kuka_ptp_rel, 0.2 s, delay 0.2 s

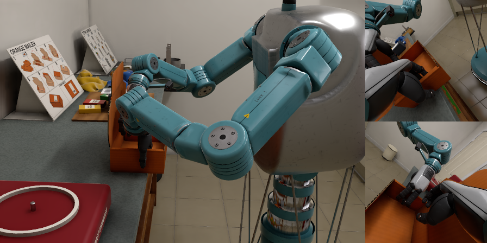R joints 54 13 -46 93 62 -66 -26, 509 53 902, 11 23 -97, 22 94 25, 29, tips 15 24 125, 21 69 125, 4 67 126. L joints 54 37 -53 98 81 -72 -44, 464 116 839, 0 1 -100, -2 100 1, 18, tips 16 -29 124, 26 -62 125, 4 -63 124. Torso joints 272. Base. Camera 361 1126 1317, 0 -94 -33, -100 -1 4

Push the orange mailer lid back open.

R: PTP_REL {A1 0.28, A2 2.47, A3 -0.73, A4 4.11, A5 -5.88, A6 -6.18, A7 11.37}
R: GRIP(30.0)
L: PTP_REL {A1 2.36, A2 0.35, A3 1.43, A4 1.58, A5 2.04, A6 -2.40, A7 2.14}
L: GRIP(30.0)
L: SET_index({index_x -2.5, index_y -0.1, index_z 1.3})
